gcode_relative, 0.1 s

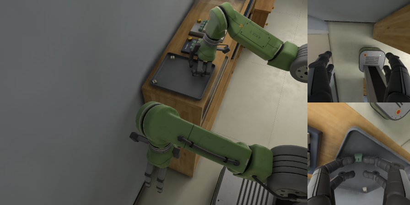R 470 -183 14, 26 17 -95, -54 84 0, 16, tips 18 -16 131, 18 17 131, -18 17 131, -18 -17 131. L 419 242 63, 0 0 -100, 0 -100 0, 126, tips 18 74 147, 18 -74 147, -18 -74 147, -18 74 147. Base. Camera 284 452 749, 31 -48 -82, -90 -43 -9

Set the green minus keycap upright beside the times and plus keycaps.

T1 G91 G1 X0.0 Y0.0 Z0.0 A0.0 B0.0 C0.0 S14.2
T1 M100 (thumb) 0.0 3.0 0.6
T1 M100 (index) 0.0 -2.5 -0.3
T1 M100 (middle) 0.0 -1.9 -0.2
T1 M100 (ring) 0.0 2.4 -0.3
